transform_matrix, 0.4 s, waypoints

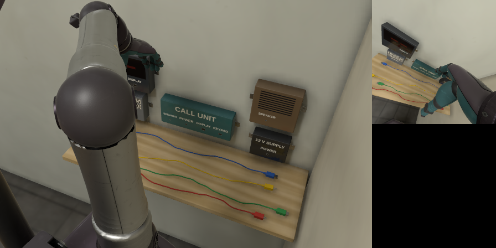R 411 244 449, 0 0 -100, 100 0 0, 96, tips 15 -12 123, 21 106 124, 4 106 125, -13 107 122, -28 104 102. Base. Camera -182 -284 990, 63 39 -67, 53 -85 1
matrix: 0.000 1.000 -0.001 0.411 1.000 0.000 0.002 0.244 0.002 -0.001 -1.000 0.449; gripper: 0.096; thumb: 0.015 -0.012 0.123; index: 0.021 0.106 0.124; middle: 0.004 0.106 0.125; ring: -0.013 0.107 0.122; little: -0.028 0.104 0.102
base: 0.000 0.000 0.000

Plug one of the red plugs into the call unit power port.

matrix: 0.000 1.000 -0.001 0.411 1.000 0.000 -0.004 0.251 -0.004 -0.001 -1.000 0.447
base: 0.010 0.081 0.000
